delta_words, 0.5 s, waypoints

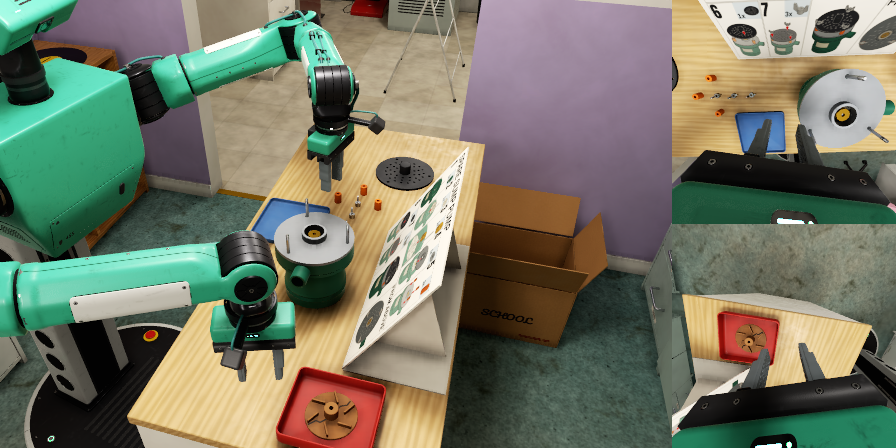R -107 694 517, 1 100 0, -100 1 -7, 42. L -5 661 968, 0 100 0, -47 0 -88, 36. Base. Camera 873, 0 63 78, 100 -1 0

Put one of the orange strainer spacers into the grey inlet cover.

R right 0 L right 54 down 84 away 169 tipaway 0 B500500500
